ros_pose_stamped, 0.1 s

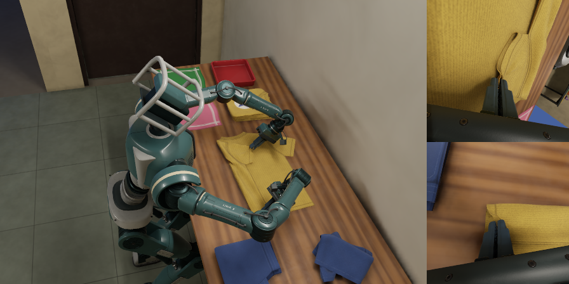R 405 -228 30, -57 0 -82, -27 94 19, 2. L 475 126 29, -67 0 -74, -74 0 67, 3. Base. Camera -114 -1090 1384, 22 67 -71, 96 -26 5
right_pose: {position: {x: 0.4047, y: -0.2277, z: 0.0299}, orientation: {x: 0.162, y: -0.940, z: -0.052, w: 0.295}}
right_gripper: {position: 0.0023}
left_pose: {position: {x: 0.4750, y: 0.1256, z: 0.0287}, orientation: {x: 0.660, y: -0.659, z: -0.255, w: 0.254}}
left_gripper: {position: 0.0031}
base: {forward: 0.0000, left: 0.0000, turn_left: 0.000}

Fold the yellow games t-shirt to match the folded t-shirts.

right_pose: {position: {x: 0.4047, y: -0.2277, z: 0.0300}, orientation: {x: 0.161, y: -0.941, z: -0.052, w: 0.295}}
right_gripper: {position: 0.0124}
left_gripper: {position: 0.0091}
